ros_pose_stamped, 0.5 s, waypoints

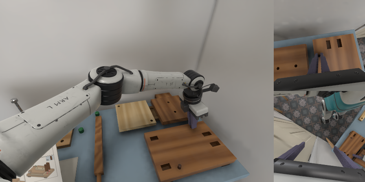R 290 -335 377, 0 0 -100, 42 91 0, 128. L 631 -5 65, 18 -21 -96, -75 -66 0, 10. Base. Camera 148 41 532, 73 38 -56, 47 -89 0
right_pose: {position: {x: 0.2899, y: -0.3348, z: 0.3769}, orientation: {x: 0.216, y: 0.976, z: 0.000, w: 0.002}}
right_gripper: {position: 0.1280}
left_pose: {position: {x: 0.6311, y: -0.0048, z: 0.0648}, orientation: {x: 0.902, y: -0.408, z: 0.126, w: 0.058}}
left_gripper: {position: 0.0104}
base: {forward: 0.0000, left: 0.0000, turn_left: 0.000}

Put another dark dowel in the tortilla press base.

right_pose: {position: {x: 0.2899, y: -0.3346, z: 0.3774}, orientation: {x: 0.216, y: 0.976, z: -0.001, w: 0.002}}
left_pose: {position: {x: 0.6311, y: -0.0049, z: 0.0648}, orientation: {x: 0.902, y: -0.408, z: 0.125, w: 0.057}}
left_gripper: {position: 0.0224}
base: {forward: -0.0002, left: 0.0000, turn_left: 0.000}
